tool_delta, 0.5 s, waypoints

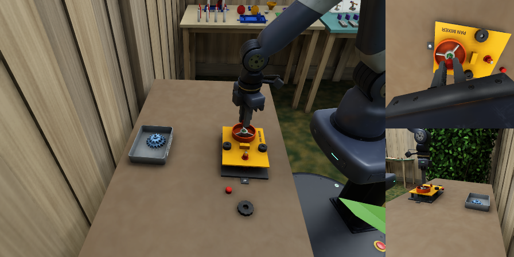R 160 510 647, 0 100 0, 33 0 -94, 17. Base. Camera 617, -1 64 77, 100 2 0

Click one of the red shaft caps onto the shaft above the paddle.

R503501514500500500483 B500500500
